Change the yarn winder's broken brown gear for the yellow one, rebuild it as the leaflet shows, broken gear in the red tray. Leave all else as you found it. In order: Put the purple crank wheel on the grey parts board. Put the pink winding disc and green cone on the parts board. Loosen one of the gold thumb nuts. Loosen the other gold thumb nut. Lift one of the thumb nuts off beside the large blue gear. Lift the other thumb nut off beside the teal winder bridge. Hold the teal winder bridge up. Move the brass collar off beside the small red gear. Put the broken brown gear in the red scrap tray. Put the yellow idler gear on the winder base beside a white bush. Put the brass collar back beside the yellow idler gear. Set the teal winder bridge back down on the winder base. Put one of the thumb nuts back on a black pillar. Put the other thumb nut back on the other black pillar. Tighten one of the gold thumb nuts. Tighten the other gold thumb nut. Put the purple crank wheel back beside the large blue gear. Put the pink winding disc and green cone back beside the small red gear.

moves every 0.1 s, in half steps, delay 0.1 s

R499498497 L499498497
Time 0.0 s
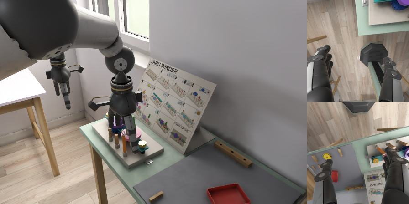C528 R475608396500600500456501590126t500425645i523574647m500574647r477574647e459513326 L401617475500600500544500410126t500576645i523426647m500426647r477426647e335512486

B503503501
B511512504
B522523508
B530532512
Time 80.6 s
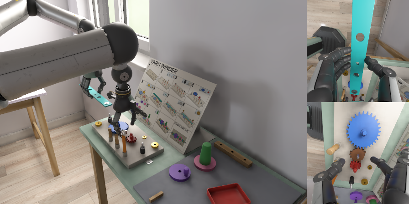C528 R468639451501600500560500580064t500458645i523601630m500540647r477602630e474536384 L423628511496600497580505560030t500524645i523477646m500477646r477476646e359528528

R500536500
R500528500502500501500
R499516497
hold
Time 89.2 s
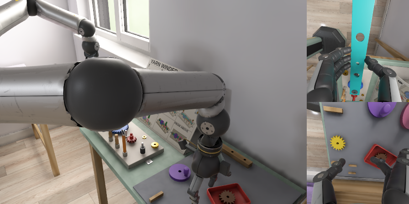C528 R530635364500600500566500575062t500459645i523600631m500539647r477599632e479535317 L423628511496600497580505560030t500524645i523477646m500477646r477477646e359528528

R452498481500464500500r500504497
R452500481500464500500r500502498
R455508482499468502500
R467518487499476502500
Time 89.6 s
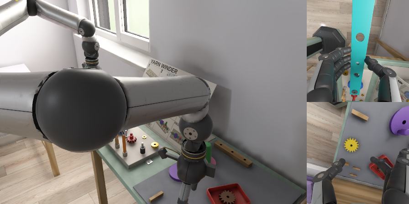C528 R519635359501600500542499591062t500459645i523600631m500539647r477603629e475535307 L423628511496600497580505560030t500524645i523477646m500477646r477477646e359528528

R479530494500486500500r500502498
R492532499r500503497
R498520499
hold
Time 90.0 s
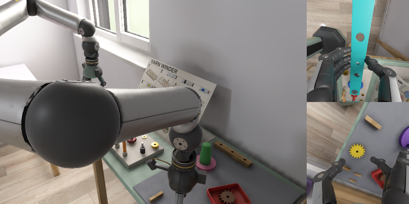C528 R515641358500600500531500595063t500459645i523600631m500539646r477600631e474538304 L423628511496600497580505560030t500524645i523477646m500477646r477477646e359528528

R496498499
R496498499
hold
R497502501500508500500
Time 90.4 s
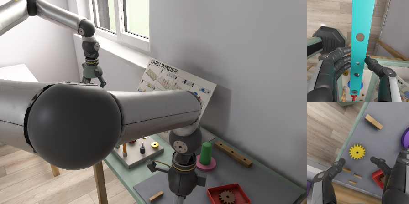C528 R515642358500600500531500595063t500459645i523600631m500539647r477600631e474538304 L423628511496600497580505560030t500524645i523477646m500477646r477477646e359528528

R496506500500516500500
R492512499500526500500
R490516498500532500500
R492518499500528500500
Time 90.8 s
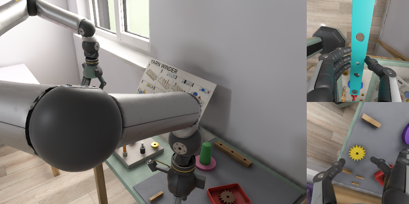C528 R514644358500600500542500591063t500459645i523600631m500539647r477600631e474539304 L423628511496600497580505560030t500524645i523477646m500477646r477477646e359528528

R493520502500522500500
R497526503500514500500
R497532501e507522509
R498520499e504518501
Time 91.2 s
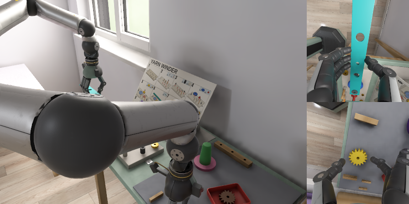C528 R513649358500600500557500582063t500459645i523600631m500539646r477600631e475542305 L423628511496600497580505560030t500524645i523477646m500477646r477477646e359528528

R497506497
hold
hold
Rt500502500i500502498m500498500r500502498
